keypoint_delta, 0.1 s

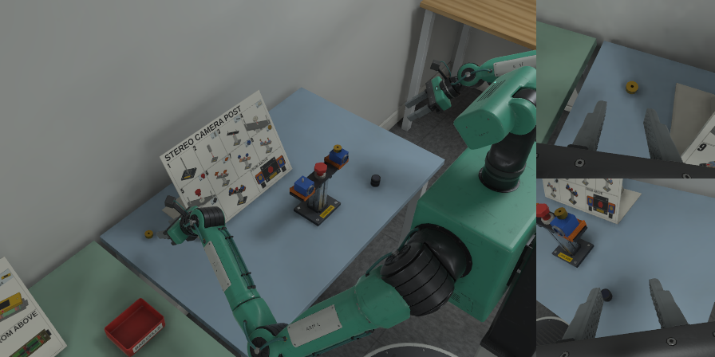R 441 1186 1457, -74 67 4, 6 0 100, 54. L -293 1322 1095, -63 65 41, 55 0 84, 44. Base. Camera 1444, 0 71 70, 100 0 0

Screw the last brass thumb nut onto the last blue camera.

R500500500 L478531532493499496497498493 B500500500
